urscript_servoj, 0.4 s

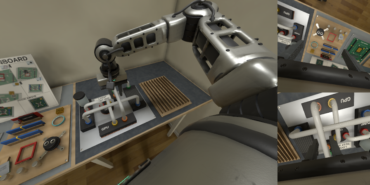R joints 105 34 -109 107 -81 76 -102, 416 -115 137, 0 1 -100, 14 99 1, 32. L joints 119 56 -97 109 -68 101 -125, 389 238 295, 0 0 -100, 0 100 0, 110. Torso joints 426. Base. Head -33 47. Camera 107 -43 471, 57 -37 -73, -54 -84 0
servoj([1.8276, 0.5958, -1.9048, 1.8681, -1.4170, 1.3234, -1.7800]) # right
rq_move(182) # right
servoj([2.0842, 0.9711, -1.6859, 1.9056, -1.1936, 1.7663, -2.1853]) # left
rq_move(0) # left
set_torso([0.426])
set_base([0.000, 0.000, 0.0000])
set_head([-0.5754, 0.8194])

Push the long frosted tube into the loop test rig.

servoj([1.8359, 0.5948, -1.8976, 1.8624, -1.4000, 1.3387, -1.7874]) # right
servoj([2.0831, 0.9721, -1.6864, 1.9073, -1.1946, 1.7651, -2.1850]) # left
set_base([0.000, 0.000, -0.0001])
